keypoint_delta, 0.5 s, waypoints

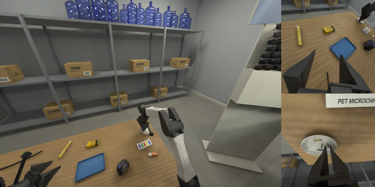R 27 660 611, -21 93 30, -82 0 -58, 11. L -464 564 285, 37 58 73, 92 -11 -38, 75. Camera 677, 0 43 90, 100 0 0

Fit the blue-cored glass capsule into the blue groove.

R500500500493500495507500505
